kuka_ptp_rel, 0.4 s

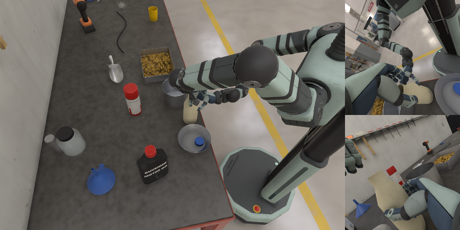R joints 60 5 58 90 -54 37 -38, 452 192 98, 18 98 -10, 98 -18 1, 59, tips 19 2 105, 20 74 106, 2 74 105, -13 73 102. L joints 151 30 -3 108 -14 -54 -107, 415 238 209, 1 1 -100, 20 98 1, 56, tips 13 -5 104, 18 -74 105, 4 -74 105, -10 -73 102. Torso joints 786. Camera 161 775 910, 34 -48 -81, -83 -56 -1

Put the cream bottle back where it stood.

R: PTP_REL {A1 -0.03, A2 -0.09, A3 -0.06, A4 0.15, A5 -0.24, A6 0.15, A7 -0.33}
R: GRIP(43.5)
L: PTP_REL {A1 -10.19, A2 -3.80, A3 6.03, A4 -8.47, A5 -2.33, A6 -2.35, A7 -1.02}
L: GRIP(56.3)
